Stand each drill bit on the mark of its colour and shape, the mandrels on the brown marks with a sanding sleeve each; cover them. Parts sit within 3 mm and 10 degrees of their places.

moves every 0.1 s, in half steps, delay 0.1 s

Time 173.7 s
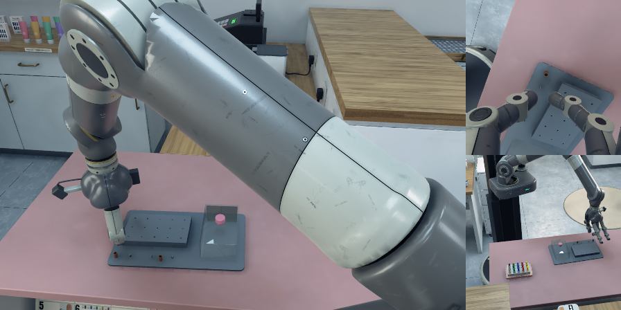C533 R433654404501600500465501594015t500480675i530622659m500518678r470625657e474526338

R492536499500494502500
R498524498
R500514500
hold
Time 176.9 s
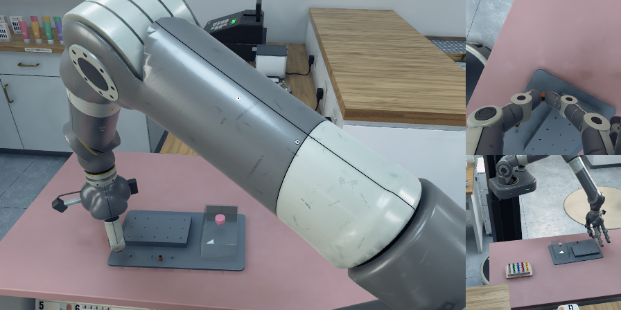C533 R436655405500600501460499592004t500485675i530612668m500512678r470609669e477523339

R587454526i500495503e543448509
R598468529498496500500i500499500r500496502e544458515
R600482529498494498500i500499500r500495503
R602490531500494498500i500497502r500495503
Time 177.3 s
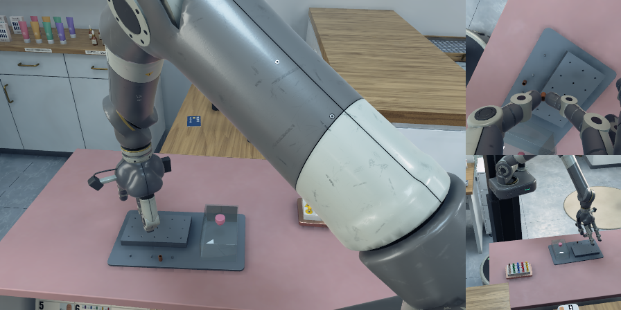C533 R457647411500600500456499590004t500485675i530607670m500512678r470603672e487513342

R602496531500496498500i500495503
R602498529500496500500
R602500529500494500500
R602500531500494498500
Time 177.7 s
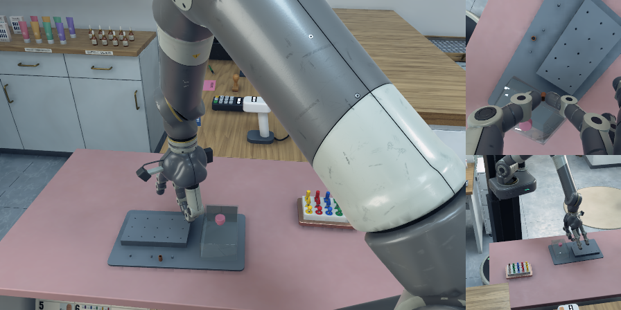C533 R479647417499600501453499588004t500485675i530603673m500512678r470600674e498508349

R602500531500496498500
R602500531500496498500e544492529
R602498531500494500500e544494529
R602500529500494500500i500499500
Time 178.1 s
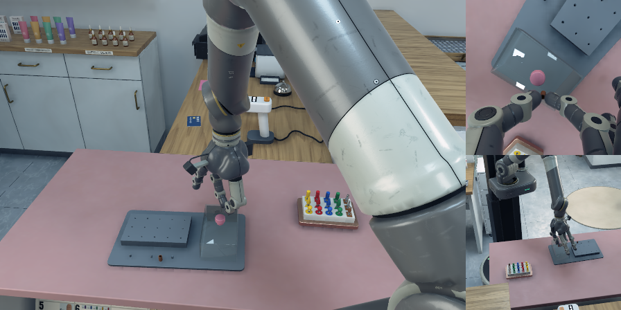C533 R502647424500600501449499586000t500487674i530602673m500508676r470600674e508506356

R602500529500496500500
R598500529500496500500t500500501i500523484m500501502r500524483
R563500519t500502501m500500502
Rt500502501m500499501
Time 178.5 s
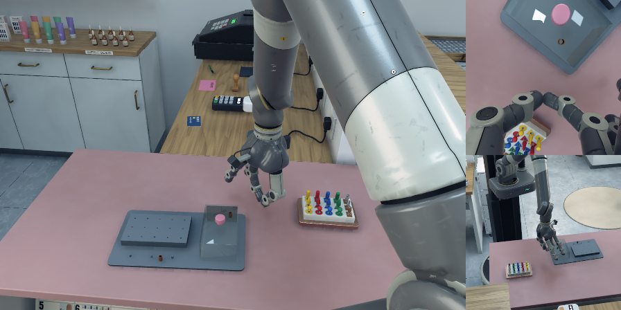C533 R521647430499600500446499584000t500487675i530619662m500509678r470617663e518506362

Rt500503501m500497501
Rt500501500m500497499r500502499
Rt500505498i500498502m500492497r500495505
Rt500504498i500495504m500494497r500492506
